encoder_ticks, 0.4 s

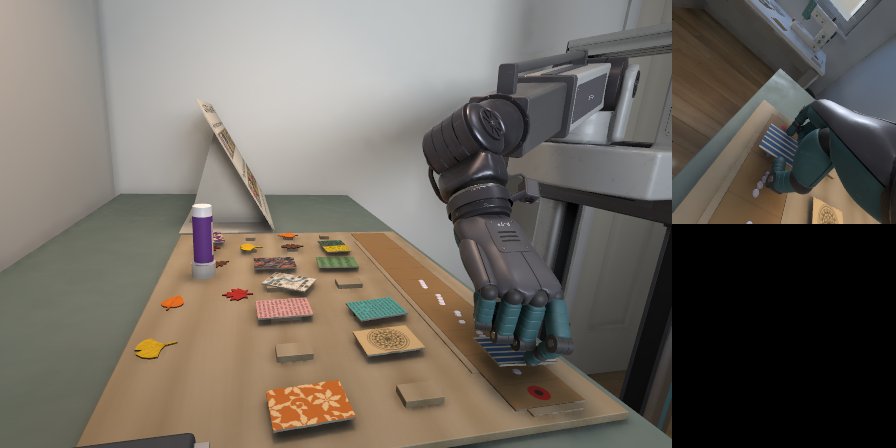R joints -28 79 165 35 -60 -67, 610 412 884, 0 2 -100, 15 99 2, 16, tips 17 22 105, 17 74 105, 7 33 76, -8 29 69, -17 31 61. Torso joints 706. Base. Camera 909 666 1100, -36 -90 -26, -93 36 5
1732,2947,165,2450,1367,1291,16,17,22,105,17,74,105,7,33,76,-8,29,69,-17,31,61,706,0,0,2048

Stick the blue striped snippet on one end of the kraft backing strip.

1733,2939,169,2453,1374,1284,2,17,26,104,17,70,104,7,33,76,-8,29,69,-16,31,62,706,0,0,2048
